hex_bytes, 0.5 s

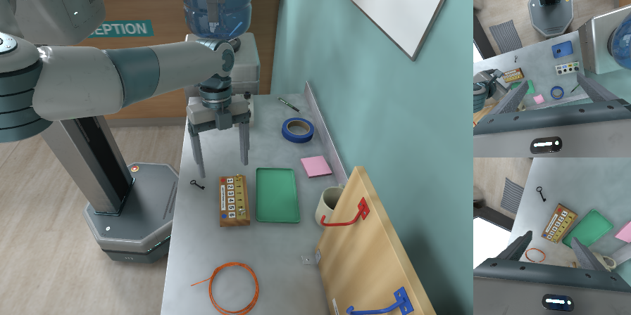R -36 501 442, 5 97 -22, 92 4 40, 103. L -51 234 748, 0 100 0, 8 0 100, 128. Camera 649, 0 73 68, 100 1 0

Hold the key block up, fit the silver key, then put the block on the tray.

A18986A6A879760B85320800800800800800800000
